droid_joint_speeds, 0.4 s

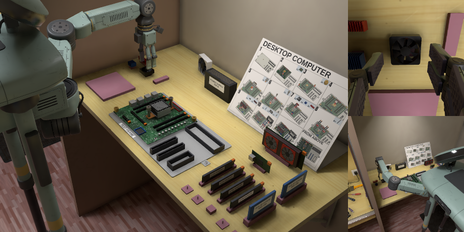R joints -69 107 93 71 73 93 -2, 744 326 919, -1 0 -100, -2 -100 0, 63. Torso joints 619. Base. Camera -71 -976 1761, 48 65 -60, 80 -59 0

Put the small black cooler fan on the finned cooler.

[0.00, -0.02, 0.01, 0.00, 0.00, -0.01, -0.02, 0.48, 0.000, 0.000, 0.000, 0.000]
